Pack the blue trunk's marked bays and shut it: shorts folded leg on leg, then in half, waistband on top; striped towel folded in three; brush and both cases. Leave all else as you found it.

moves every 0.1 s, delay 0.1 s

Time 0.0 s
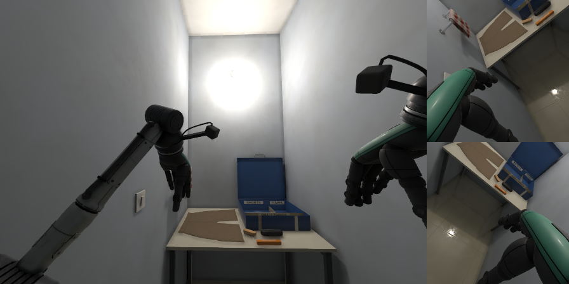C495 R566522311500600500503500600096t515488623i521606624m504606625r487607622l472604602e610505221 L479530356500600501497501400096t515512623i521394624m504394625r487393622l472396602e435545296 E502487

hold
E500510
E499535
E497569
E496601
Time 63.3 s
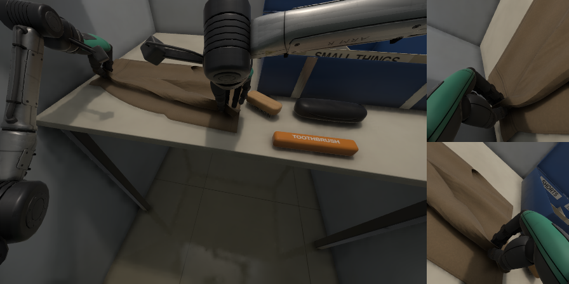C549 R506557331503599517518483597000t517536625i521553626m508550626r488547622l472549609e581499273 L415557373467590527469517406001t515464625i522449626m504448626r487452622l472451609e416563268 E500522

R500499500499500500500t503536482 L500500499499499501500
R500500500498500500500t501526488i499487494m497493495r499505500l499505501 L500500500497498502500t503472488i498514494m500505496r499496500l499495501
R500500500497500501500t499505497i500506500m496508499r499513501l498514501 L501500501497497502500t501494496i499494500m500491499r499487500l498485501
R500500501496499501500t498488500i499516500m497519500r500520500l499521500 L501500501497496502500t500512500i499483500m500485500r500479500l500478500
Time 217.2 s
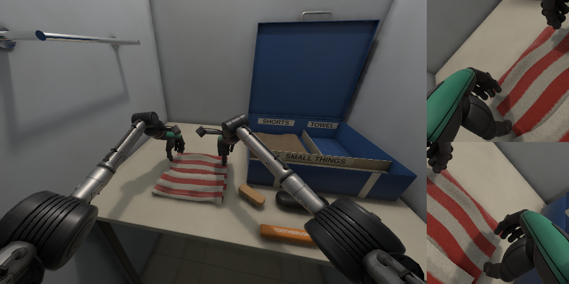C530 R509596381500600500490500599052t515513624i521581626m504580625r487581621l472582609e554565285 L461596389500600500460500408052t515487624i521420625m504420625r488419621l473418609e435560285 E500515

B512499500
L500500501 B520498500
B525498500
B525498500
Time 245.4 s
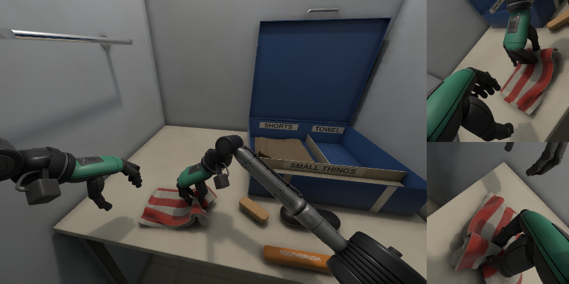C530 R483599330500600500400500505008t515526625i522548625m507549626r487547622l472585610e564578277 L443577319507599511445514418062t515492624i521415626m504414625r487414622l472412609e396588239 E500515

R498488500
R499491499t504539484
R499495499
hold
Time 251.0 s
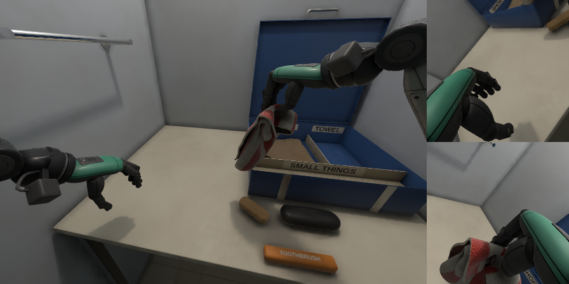C530 R532531341475591534446458573006t511528624i522548625m504550627r487548623l472586610e598561271 L443577319507599511445514418062t515492624i521415626m504414625r487414622l472412609e396588239 E500515

hold
hold
hold
Rm501486492
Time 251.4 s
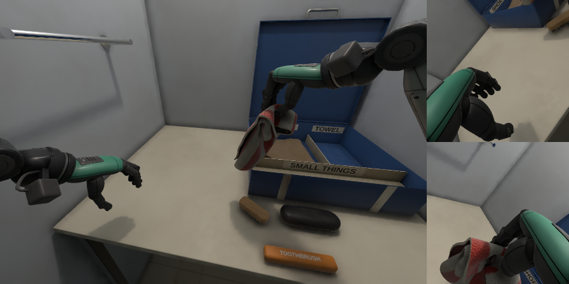C530 R532531341475591534446458573006t511528624i522548625m504550627r487548623l472586610e598561271 L443577319507599511445513418062t515492624i521415626m504414625r487414622l472412609e396588239 E500515

hold
hold
hold
hold
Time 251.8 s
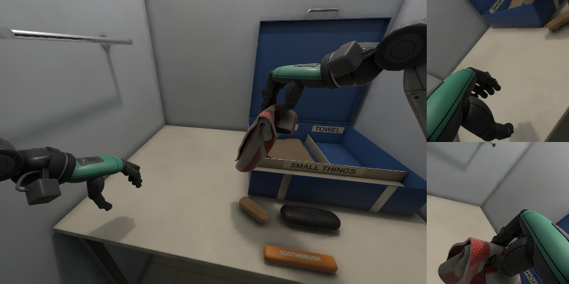C530 R532531341475591534446458573006t511528624i522548625m504550627r487548623l472586610e598561271 L443577319507599511445513418062t515492624i521415626m504414625r487414622l472412609e396588239 E500515

hold
hold
hold
hold
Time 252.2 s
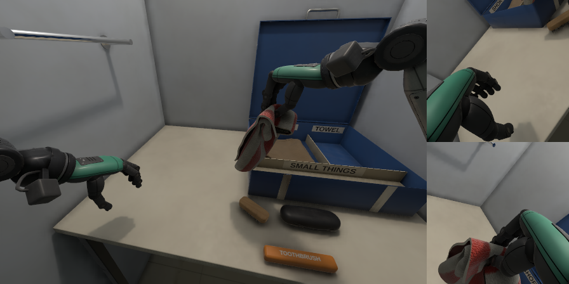C530 R532531341475591534446458573006t511528624i522549625m504551628r487548623l472586610e598561271 L443577319507599511445514418062t515492624i521415626m504414625r487414622l472412609e396588239 E500515

hold
hold
hold
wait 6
R513499505501503501500
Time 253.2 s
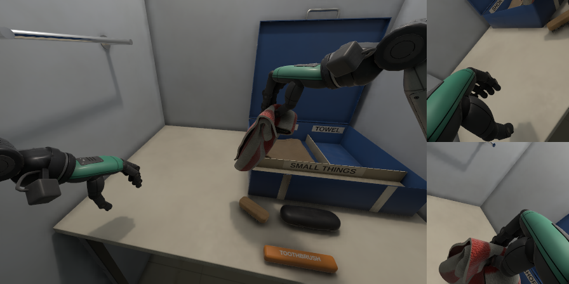C530 R532531341475591534446458573006t511528624i522549625m504551628r487548623l472586610e598561271 L443577319507599511445513418062t515492624i521415626m504414625r487414622l472412609e396588239 E500515

R527499511501506501500
R534499513501508501500
R534500513501508500500t508537485
R533499513502508500500
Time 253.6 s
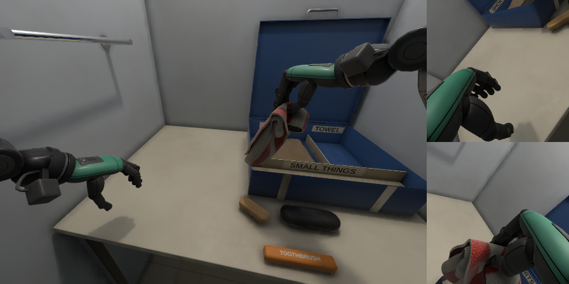C530 R542531346477590537453457577006t510528624i522548625m504551628r487548623l472586610e601561269 L443577319507599511445514418062t515492624i521415626m504414625r487414622l472412609e396588239 E500515

R533499513502507500500
R533499513502507500500
R533499513501508500500
R533499513501508500500
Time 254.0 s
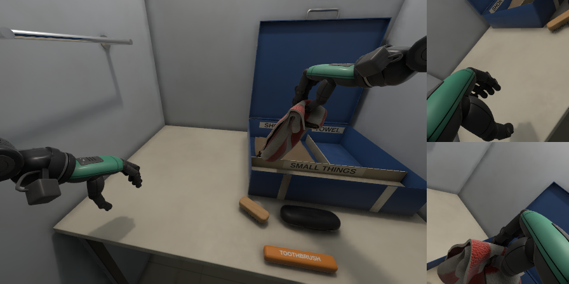C530 R556531352481589541461455580006t510529624i522548625m504551628r487549623l472586610e605561265 L443577319507599511445514418062t515492624i521415626m504414625r487414622l472412609e396588239 E500515

R533498513502508500500
R532499513502507500500
R532499513501507501500
R533499513501508501500
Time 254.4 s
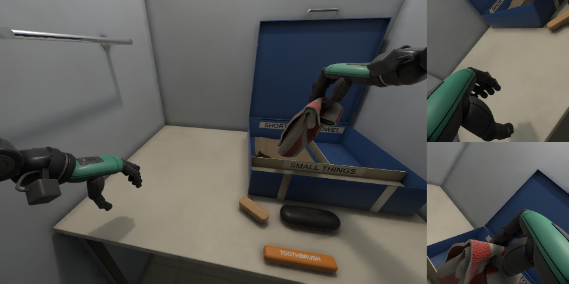C530 R570531357485588544470453583006t509529624i522548625m504551628r487549623l472587610e607560263 L443577319507599511445514418062t515492624i521415626m504414625r487414622l472412609e396588239 E500515

R533499513502508500500
R533499513502508500500
R533499513502508500500
R533498513501508500500
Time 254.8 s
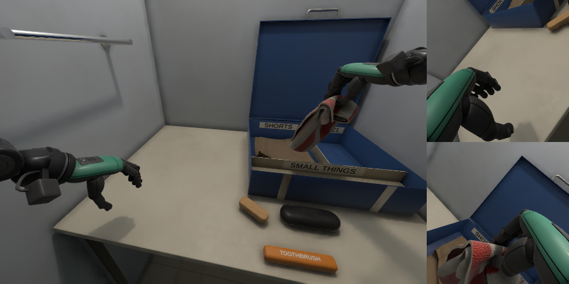C530 R584530363490587547480451585006t509529624i522548625m504551628r487549623l472587610e609559262 L443577319507599511445514418062t515492624i521415626m504414625r487414622l472412609e396588239 E500515

R532498513501507500500
R532499513502507500500
R532499513502508500500
R533499513502508500500
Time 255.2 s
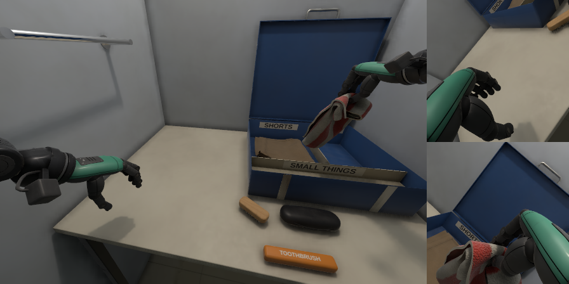C530 R598530369494586550489450586006t509529624i522548625m504551628r487549623l472587610e609557262 L443577319507599511445514418062t515492624i521415626m504414625r487414622l472412609e396588239 E500515

R533499513502508500500
R533499513501508500500
R532499514501508500500
R532499514502508500500
